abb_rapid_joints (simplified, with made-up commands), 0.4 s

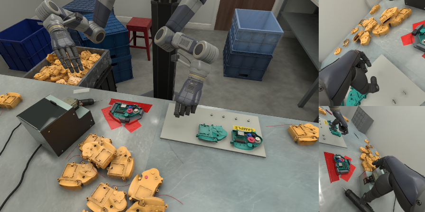R joints 55 34 -37 98 67 -84 -43, 513 -240 193, 24 24 -94, 66 67 34, 96, tips 15 -12 123, 21 106 124, 4 106 125, -13 107 122, -28 104 102. L joints -40 43 72 89 -9 -77 -50, 565 195 78, 4 -5 -100, -97 25 -5, 18, tips 17 -24 107, 17 -70 108, 6 -44 74, -10 -40 66, -21 -39 60. Torso joints 565. Base. Camera 1067 217 611, -69 -15 -71, -22 98 0
T_ROB_R: MoveAbsJ [55.3,34.3,-37.2,97.7,67.5,-84.0,-42.8], v10, fine, tool0;
T_ROB_R: g_MoveTo 96.0;
T_ROB_R: Set_thumb [14.9,-12.0,123.1];
T_ROB_R: Set_index [21.1,105.6,124.2];
T_ROB_R: Set_middle [4.0,106.3,125.3];
T_ROB_R: Set_ring [-12.5,106.7,121.6];
T_ROB_R: Set_little [-28.1,104.4,102.2];
T_ROB_L: MoveAbsJ [-39.8,43.0,71.5,89.4,-9.3,-77.5,-50.2], v10, fine, tool0;
T_ROB_L: g_MoveTo 17.9;
T_ROB_L: Set_thumb [16.5,-23.9,106.8];
T_ROB_L: Set_index [17.4,-69.9,107.6];
T_ROB_L: Set_middle [6.4,-43.6,74.0];
T_ROB_L: Set_ring [-9.9,-40.1,65.7];
T_ROB_L: Set_little [-21.1,-38.9,59.7];
Set_torso [564.9];
Set_base [0.0,0.0,0.0];

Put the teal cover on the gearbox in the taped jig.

T_ROB_L: MoveAbsJ [-35.3,44.9,72.4,88.5,-17.9,-71.5,-39.7], v200, fine, tool0;
T_ROB_L: g_MoveTo 17.8;
T_ROB_L: Set_thumb [16.7,-23.7,106.8];
T_ROB_L: Set_index [17.3,-69.9,107.6];
T_ROB_L: Set_middle [6.4,-43.6,73.7];
T_ROB_L: Set_ring [-10.0,-40.4,65.3];
T_ROB_L: Set_little [-20.8,-38.8,59.7];
